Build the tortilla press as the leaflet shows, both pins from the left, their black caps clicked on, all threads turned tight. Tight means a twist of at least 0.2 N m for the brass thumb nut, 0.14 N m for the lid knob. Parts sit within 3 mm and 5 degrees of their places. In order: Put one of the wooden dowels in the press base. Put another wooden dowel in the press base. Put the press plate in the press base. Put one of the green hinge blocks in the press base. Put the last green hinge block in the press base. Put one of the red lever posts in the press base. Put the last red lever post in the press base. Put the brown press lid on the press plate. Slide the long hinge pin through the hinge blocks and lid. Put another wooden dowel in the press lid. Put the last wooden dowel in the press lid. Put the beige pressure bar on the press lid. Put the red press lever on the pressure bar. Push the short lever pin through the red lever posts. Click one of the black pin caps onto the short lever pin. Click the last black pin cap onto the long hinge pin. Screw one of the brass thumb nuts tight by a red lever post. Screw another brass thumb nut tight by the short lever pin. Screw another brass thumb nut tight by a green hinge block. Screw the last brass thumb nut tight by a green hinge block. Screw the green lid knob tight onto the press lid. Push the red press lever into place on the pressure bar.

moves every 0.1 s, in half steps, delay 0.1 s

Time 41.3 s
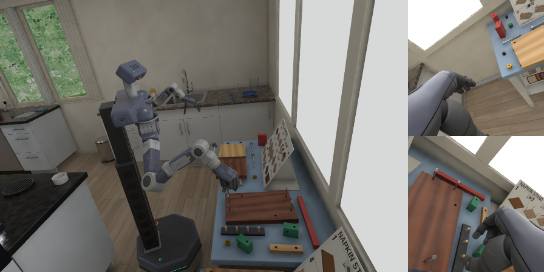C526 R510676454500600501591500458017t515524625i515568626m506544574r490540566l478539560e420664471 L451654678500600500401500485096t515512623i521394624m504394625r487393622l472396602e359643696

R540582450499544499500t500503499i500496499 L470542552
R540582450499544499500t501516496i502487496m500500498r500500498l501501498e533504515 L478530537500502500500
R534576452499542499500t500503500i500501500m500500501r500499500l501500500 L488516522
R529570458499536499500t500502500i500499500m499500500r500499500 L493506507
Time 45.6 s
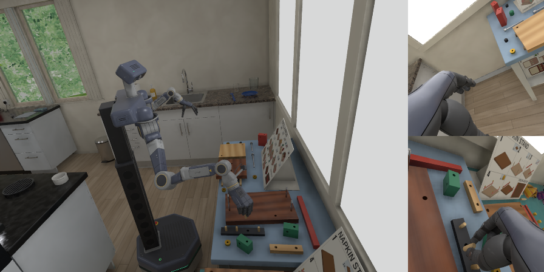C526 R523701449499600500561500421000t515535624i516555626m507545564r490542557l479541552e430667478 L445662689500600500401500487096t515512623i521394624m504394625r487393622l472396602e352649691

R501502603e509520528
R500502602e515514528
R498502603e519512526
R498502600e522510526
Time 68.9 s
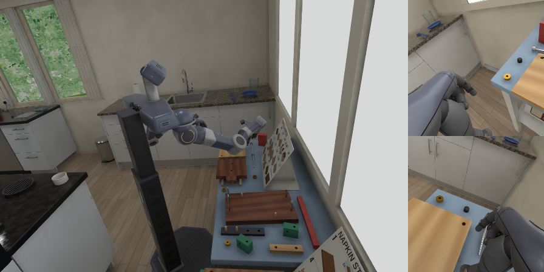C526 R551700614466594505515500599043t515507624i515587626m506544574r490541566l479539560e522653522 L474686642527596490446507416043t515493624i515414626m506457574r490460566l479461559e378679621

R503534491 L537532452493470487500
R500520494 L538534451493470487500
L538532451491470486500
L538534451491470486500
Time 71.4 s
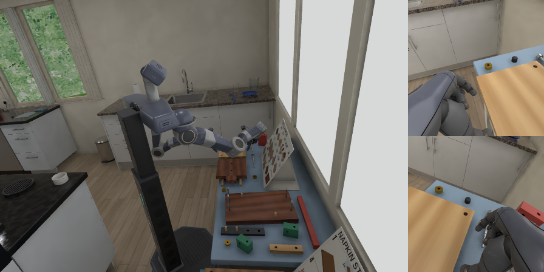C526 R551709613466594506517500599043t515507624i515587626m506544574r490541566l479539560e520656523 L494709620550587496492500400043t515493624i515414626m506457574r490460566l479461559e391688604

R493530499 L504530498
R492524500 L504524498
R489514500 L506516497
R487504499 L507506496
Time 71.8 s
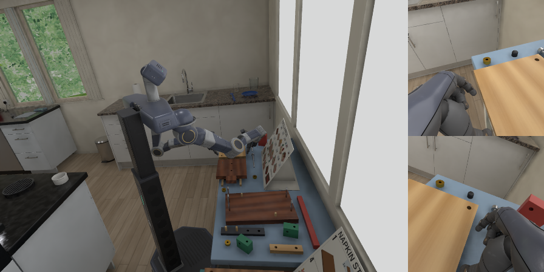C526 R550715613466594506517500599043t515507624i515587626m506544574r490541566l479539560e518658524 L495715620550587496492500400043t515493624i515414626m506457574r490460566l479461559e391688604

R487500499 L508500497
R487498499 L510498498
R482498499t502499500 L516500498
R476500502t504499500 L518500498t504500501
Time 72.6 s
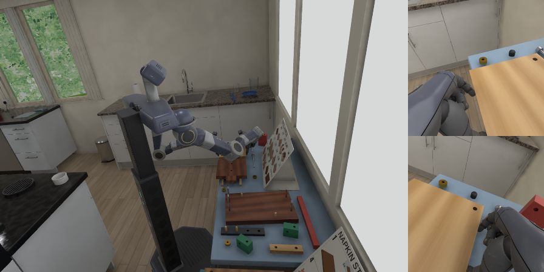C526 R547715613468595506518500598042t507508624i512588625m506544574r490541566l479539560e517660521 L499715620548588497493500400044t506494623i512414625m506457574r490460566l479461559e395690595

R473494505t516497501i505498500 L513492493t517498501i505499500
R473486505t517497501 L513484493t518499502i505500501
R475476503t518497501i506498501 L511472491t520499501i506500501
R473470502t520496500e507492496 L510462490t522499501i506501501
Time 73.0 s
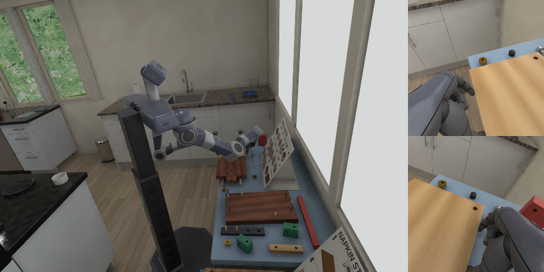C526 R547713613468595506518500598043t508508624i512588624m506544574r490541566l479539560e518660520 L499714620548588497493500400043t505492624i512412625m506457574r490460566l479461559e396691592

R472464504t521496500i507497501 L510458490t523499501i506501501
R472460504t521496500i507497501 L511456491t514501501i503503501m500500499r500500499
R472464506i507497501 L512460490t511501501l500500499
R472472506t520497500 L512466490t510501501i502503501m500500498r500500498
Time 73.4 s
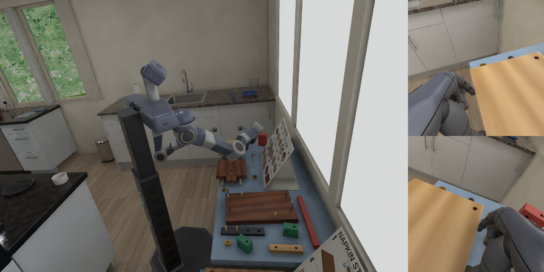C526 R547706613469595506518500598043t510507624i513587625m506544574r490541566l479539560e520658518 L499707620547588496493500400043t505492624i513412625m506457574r490460566l479461559e398691587

R473484505i507498501 L512478490
hold
R472498506t518499499
Rt517500499
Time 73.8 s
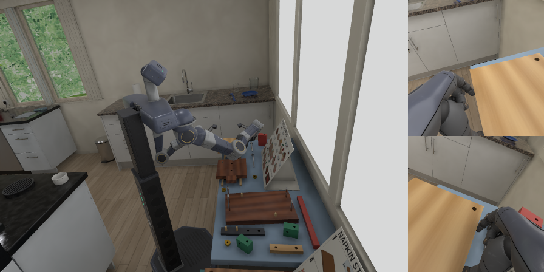C526 R547702613468595506518499598044t513506624i515586625m506544574r490541566l479539560e520657518 L499703620548588497494500400042t502492623i512412625m506457572r490460565l479461558e401691581

R469498504 L510494487
R453490494 L495486476
R434480482 L476478464
R414472468t516501500i506499501 L458468452e463494603
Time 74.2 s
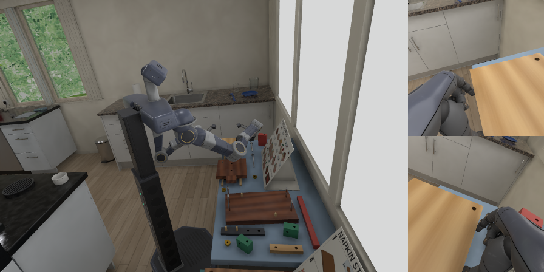C526 R545701611469595507518499598044t513506624i515586625m506544574r490541566l479539560e520659516 L496702619548588497494499400042t502491623i512412625m506457572r490460565l479461558e399691585

R404468461 L448464445
R411474465t517501501i506500501e486524459 L454470450
R429480476t517501501e492514473 L469478460
R449490490 L491488475
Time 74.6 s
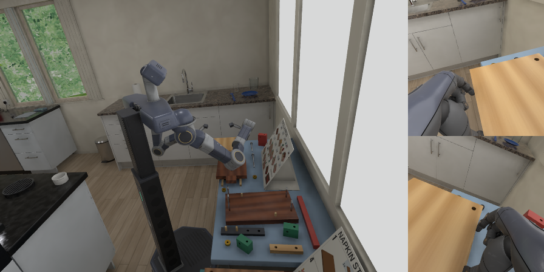C526 R532695603469595507519499598044t512506624i515586626m506544574r490541566l479539560e517665505 L484696610548588497494500400042t502491623i512411625m506457572r490460564l479461558e392688606

R463498501t511501500i503500500
Rt505500500i501500500m500500499r500500499l500500499
Rt504500500i501500500
Rt505500500i502499500 B500500499
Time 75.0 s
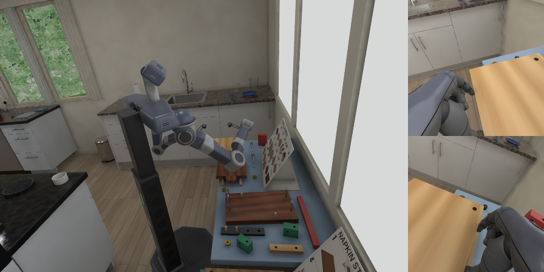C526 R530694602468595506518500598043t509507624i512587625m506544574r490541566l479539559e517665503 L482695609548588497494500400042t503491623i512411625m506457572r490460564l479461558e392688609

Rm500500499r500500499 B500500494
B500500483
B500500470
Rt508500501 B500500459
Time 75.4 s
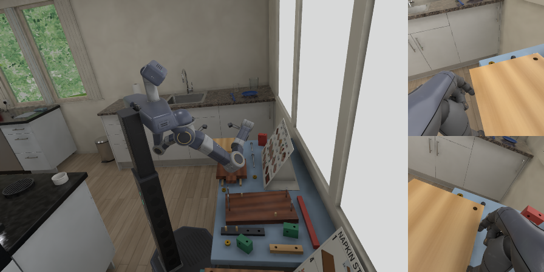C526 R532694599468595507522500597043t507508623i512588625m506544573r490540565l479539559e516665501 L485695607548588496491500400042t504491623i512411625m506457572r490460564l479461558e393688609

B500500449
Rt508499501 B500500441
B500500433
B499500428
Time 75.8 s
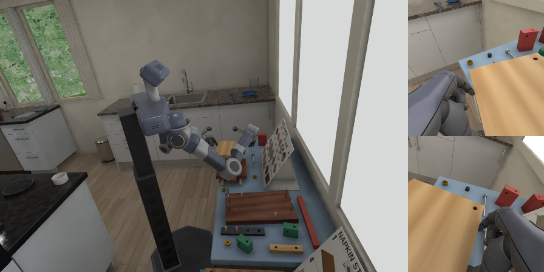C526 R541694579470595512538500593042t507509624i512588625m506544573r490540565l479539559e510665486 L496695594547588488475500403042t504491624i512411625m506457572r490460564l479461558e405688611

B499500425
B500500424
B500500424
L507496490 B500500427
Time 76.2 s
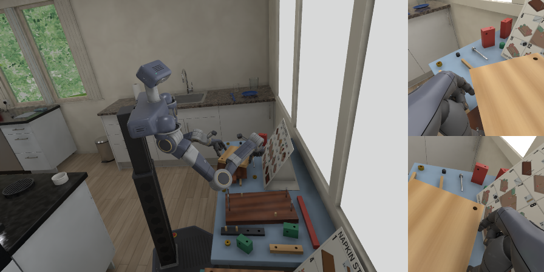C526 R548694548474595519558500581042t506509624i512588625m506544573r490540565l479539559e497665466 L507695574543588478454500411042t504491624i512411625m506457572r490460564l479461558e422688611

B500500432
B500500439
B499500448
B499500458
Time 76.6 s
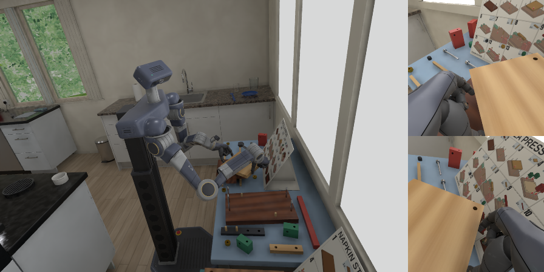C526 R548694519478595524574500567042t506509624i512588625m506544573r490540565l479539559e477665448 L514695553537588469435500424042t504491624i512411625m506457572r490460564l479461558e441688607

B500500468
B500500480
B500500492
hold
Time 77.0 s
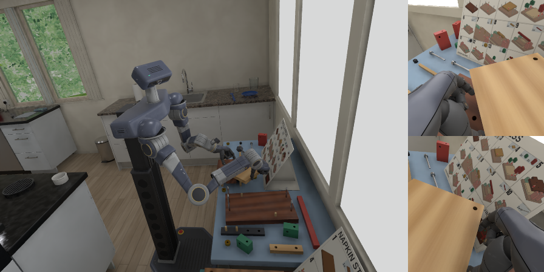C526 R547694510480595526579500562042t506509624i512588625m506544573r490540565l479539559e471665444 L514695546535588467430500428042t504491624i512411625m506457572r490460564l479461558e446688605

hold
hold
hold
hold
R483480512503496503500 L505476483497506497500
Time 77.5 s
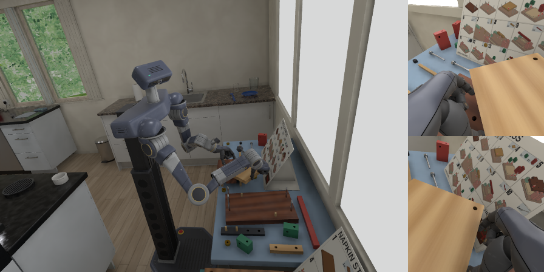C526 R547694510480595526579500562042t506509624i512588625m506544573r490540565l479539559e472665444 L514695547535588467431500428042t504491624i512411625m506457572r490460564l479461558e446688605

R482462499503500503500 L509458476497510497500
R479464467504510501500 L522462454496522499500
R477476434504522501500 L532474431496532499500
R475484419504528504500 L536482418497538497500e444500358
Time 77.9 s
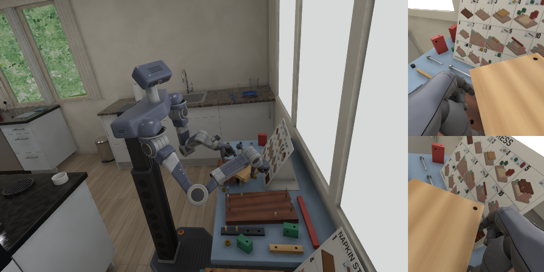C526 R546689505481595527582500557042t506509624i512588625m506544573r490540565l479539559e470665441 L516689543532588465426500432043t504491624i512411625m506457572r490460564l479461558e441690594

R477488417506530503500 L540486414497540497500e463486365
R478498418504530501500 L543492414497540497500
R481508421503530503500e446518484 L545500413496540496500
R481518424503530503500e447520491 L543512411494540497500e508474414
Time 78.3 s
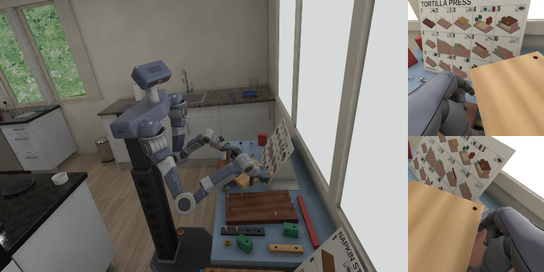C526 R544687484489594532594500535043t506508624i512588625m506544573r490540565l479539559e457669435 L524687528521588459412499453043t504492624i512411625m506457572r490460564l479461558e432689566

R481528427504530501500e446526501 L543522408496538499500e509468412
R483538428504530501500e448528508 L540532406496538499500e511460413
R483542431504530501500 L539538404494538497500e515456418
R486544442503526500500 L533538413494534497500e522460433
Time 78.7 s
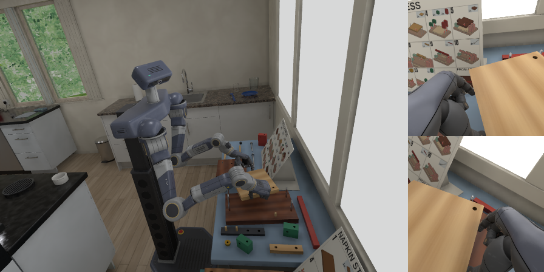C526 R541694461497594535600501507043t506508624i512588625m506544573r490540565l479539559e443675435 L535694509507589454402499481043t506492624i512412625m506457572r490460564l479461558e435680543

R489542459503520500500 L526536426496528499500e524466451
R493540485503512500500 L513534449496518499500i503503500e513476469
R496536507 L501530470
R496520518 L494516480
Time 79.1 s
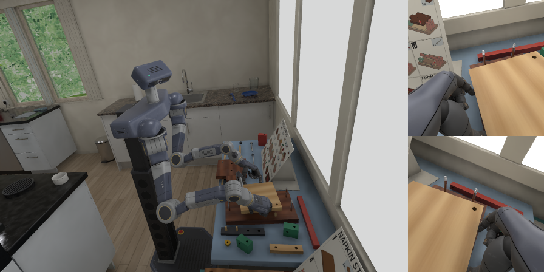C526 R540702450502593536600501492043t506508624i512587625m506544573r490540565l479539559e438678438 L540702499501588453400499496043t506492624i512412625m506457572r490460564l479461558e438675537

hold
hold
L494494483
R498500520503498500500
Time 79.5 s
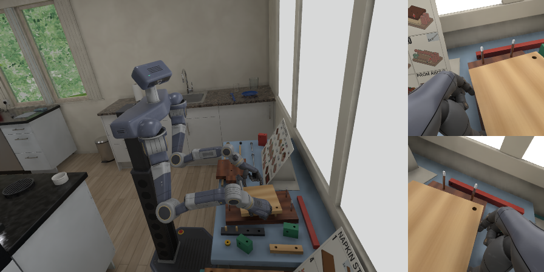C526 R540705450503594535600500492043t506508624i512587625m506544573r490540565l479539559e437679439 L540705499501588453400499496044t506493624i512412625m506457572r490460564l479461558e438676537

R491502521503502503500 L495498485496510502500
R485504522503506503500 L497500483496514502500
R489502520503504503500
hold
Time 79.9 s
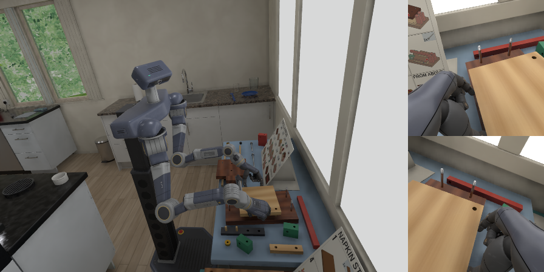C526 R538706450503594535599502487043t506508624i512587625m506544573r490540565l479539559e436680441 L541706498498588453400498501044t506493624i512412625m506457572r490460564l479461558e439676537

hold
hold
R498502523503498500500 L494498486494504500500
R498506523 L494502486e501490487
R498508523 L494504486e500486483
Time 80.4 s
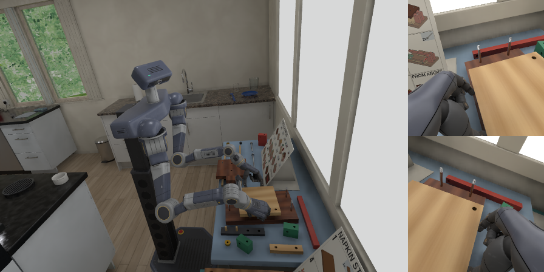C526 R538707450503594535599502487043t506508624i512587625m506544573r490540565l479539559e436681442 L541707499497588453400497501044t506493624i512412625m506457572r490460564l479461558e440675537

R498508520 L492504482497504500500e500488486
R498512520503498500500 L492508482e500494494
R498514520 L491510483e499500499
R499512521 L493510485
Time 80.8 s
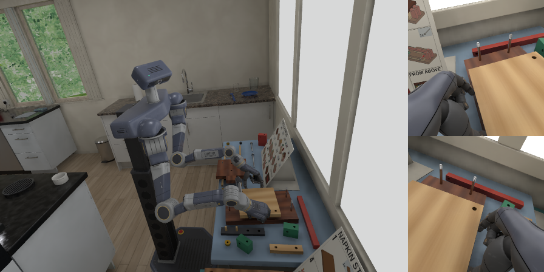C526 R538709450503594535599502486043t506508624i512587625m506544573r490540565l479539559e435681442 L541709499497588453400497502044t506493624i512412625m506457572r490460564l479461558e439674535

R499510521 L493506485
R498506520 L493502485
R498504520 L493500485
R499502513501494499500 L494500489497506500500
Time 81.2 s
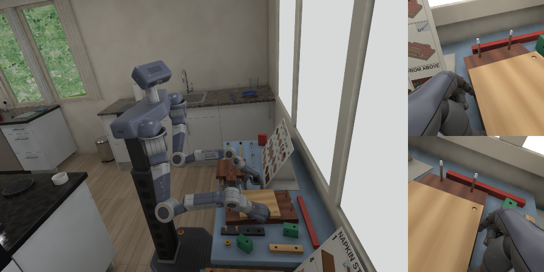C526 R538712450503594535599502486043t506508624i512587625m506544573r490540565l479539559e435682443 L541712499497588453400497502044t507493624i512411625m506457572r490460564l479461558e439675536

R502500504501490499500 L497500494
R503500500500488500500 L499502499499508501500
R503500497500490500500 L499504501
R501500501500494500500t505501500 L497502500500504500500
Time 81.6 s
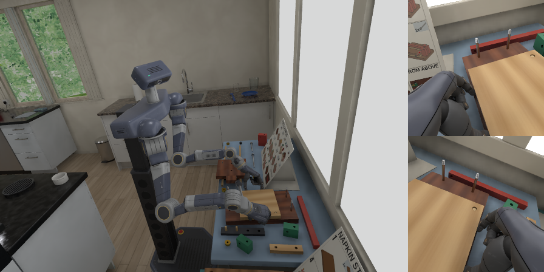C526 R538712449501594535600501492043t511507624i514586625m506544573r490540565l479539559e436681442 L541712499495588453400497505044t511494624i513413625m506457572r490460564l479461558e440675537

R500500503
hold
hold
R497498497 L497498506
R498496490 L498496514
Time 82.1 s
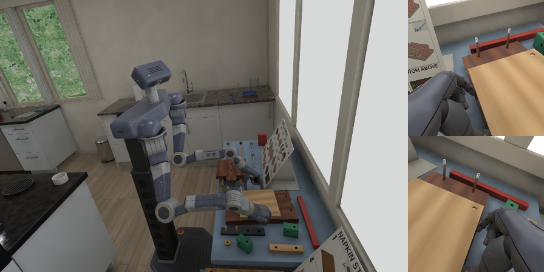C526 R538712448501594535600501494042t514507624i515585625m506544573r490540565l479539559e436680441 L541712500495588454400497506044t514494625i514413625m506457572r490460564l479461558e441676537

R498486484 L499488518
R497474486t500499500i500501500m500500502r500500502l500500501 L499476518i500499500m500500502r500500502l500500501
R497462492 L498460514
R498452496r500500501 L497452509
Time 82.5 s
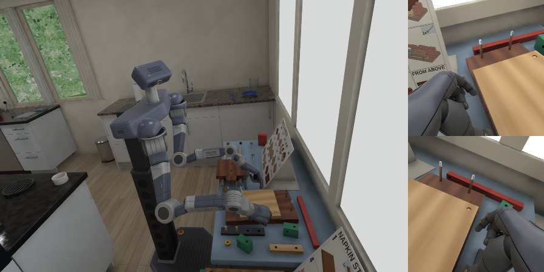C526 R538709445501594535600502494043t515507624i515586625m506544574r490540565l479539559e437679439 L541709503495588453400497506043t515494625i515414625m506457573r490460565l479461559e441676537

R499448499e509482476 L499450504
R497454500 L500454503
R497472503 L499472504e505484483
hold
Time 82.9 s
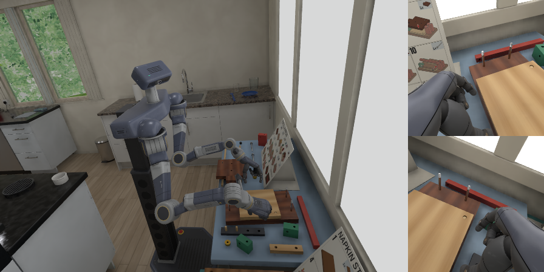C526 R538699444501594535600501494043t515507624i515586625m506544575r490540566l478539559e438676435 L541699503495588453400498506044t515493625i515413625m506457574r490460566l478461559e442673534

hold
hold
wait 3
L499498504
hold
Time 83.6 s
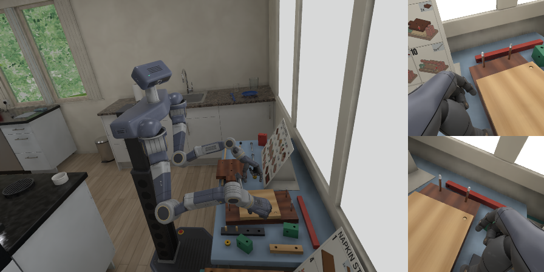C526 R538699445501594535600502494043t515507624i515586625m506544575r490540566l478539559e438676435 L541699503495588454400497506044t515493625i515413625m506457574r490460566l478461559e442672533

hold
hold
R499494504 L499496501
R499486504e501488499 L499488501e501488499
R499476501e501474499 L499476501e501476499
